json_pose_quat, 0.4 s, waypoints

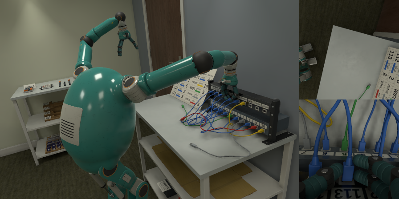R 478 -527 961, 12 4 -99, 34 94 8, 12, tips 0 -16 145, 12 13 146, -12 13 147. L 457 206 1234, 17 5 -98, 95 -27 15, 126, tips 0 75 145, 12 -74 147, -12 -74 147. Base. Camera -629 -912 1413, 70 62 -35, 63 -77 -11
{"right": {"position": [0.478, -0.527, 0.961], "rotation": [0.056, 0.176, 0.982, 0.029], "gripper": 0.012, "thumb": [0.000, -0.016, 0.145], "index": [0.012, 0.013, 0.146], "middle": [-0.012, 0.013, 0.147]}, "left": {"position": [0.457, 0.206, 1.234], "rotation": [0.032, 0.794, 0.601, 0.086], "gripper": 0.126, "thumb": [0.000, 0.075, 0.145], "index": [0.012, -0.074, 0.147], "middle": [-0.012, -0.074, 0.147]}, "base": [0.000, 0.000, 0.000]}

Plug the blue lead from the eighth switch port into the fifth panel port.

{"right": {"position": [0.476, -0.524, 0.961], "gripper": 0.013, "thumb": [0.000, -0.017, 0.145], "index": [0.012, 0.013, 0.147]}}
